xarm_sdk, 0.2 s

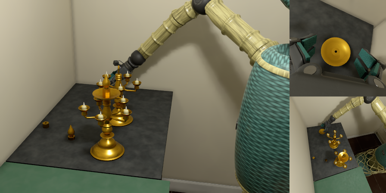R 977 -403 76, 63 32 -71, 44 -90 -1, 110. Camera 98 1031 772, 38 -83 -42, -90 -43 3
arm.set_servo_cartesian([976.6, -402.8, 75.8, -178.8, -45.0, 25.1])
arm.set_gripper_position(836)

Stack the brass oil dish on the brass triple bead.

arm.set_servo_cartesian([979.4, -405.3, 70.5, -179.6, -45.3, 25.6])
